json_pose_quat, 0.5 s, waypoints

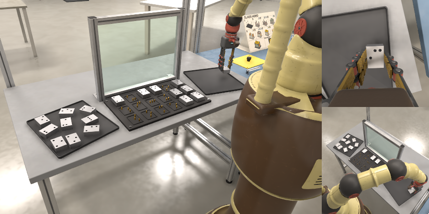R 675 -137 70, 0 0 -100, -6 -100 0, 41. Base. Camera -526 680 648, 80 -28 -54, -31 -95 4
{"arm": {"position": [0.675, -0.137, 0.070], "rotation": [0.001, 1.000, -0.031, -0.002], "gripper": 0.041}, "base": [0.000, 0.000, 0.000]}

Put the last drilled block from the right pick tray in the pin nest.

{"arm": {"position": [0.609, 0.040, 0.088], "rotation": [0.002, 1.000, 0.024, -0.002], "gripper": 0.031}}
